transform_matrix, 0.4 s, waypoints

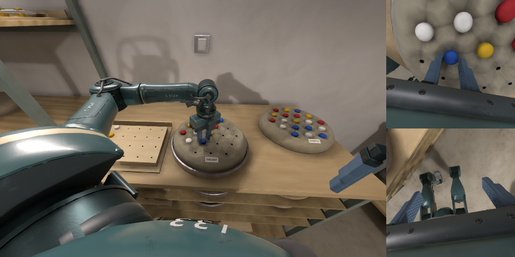R 323 -141 272, 0 0 -100, 0 -100 0, 110. L 434 244 99, 0 0 -100, 92 -39 0, 31. Base. Head 36 40. Camera 98 51 479, 62 45 -64, 59 -80 0
right matrix: 1.000 0.000 0.001 0.323 0.000 -1.000 0.002 -0.141 0.001 -0.002 -1.000 0.272; gripper: 0.110
left matrix: 0.389 0.921 -0.004 0.434 0.921 -0.389 0.001 0.244 0.000 -0.004 -1.000 0.099; gripper: 0.031
base: 0.000 0.000 0.000
head: 0.636 0.700

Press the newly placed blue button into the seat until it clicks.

left matrix: 0.395 0.919 -0.008 0.434 0.919 -0.395 0.000 0.244 -0.003 -0.007 -1.000 0.100; gripper: 0.014
